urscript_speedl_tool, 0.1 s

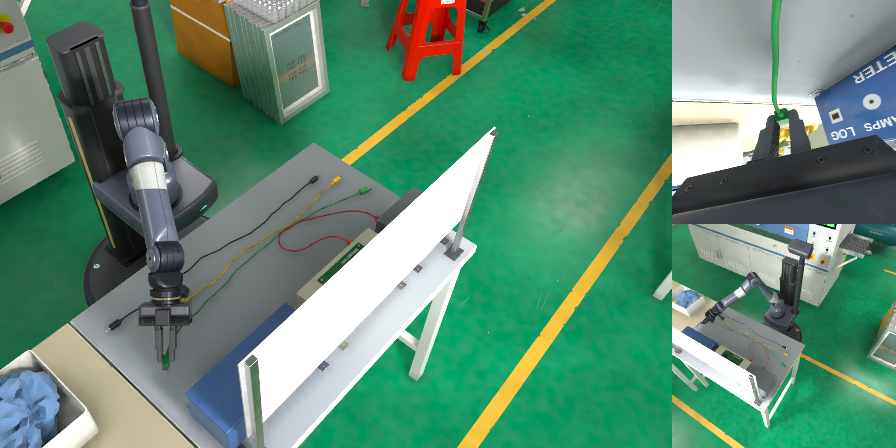R -307 1280 678, 4 67 -74, 100 1 6, 15. Base. Camera 1345, 5 76 65, 100 -6 0

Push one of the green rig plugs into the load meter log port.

speedl(in_tool([-0.033, 0.035, 0.033, -0.54, 0.00, -0.47]), a=5)
rq_move(255)
set_base([0.000, 0.000, 0.00])
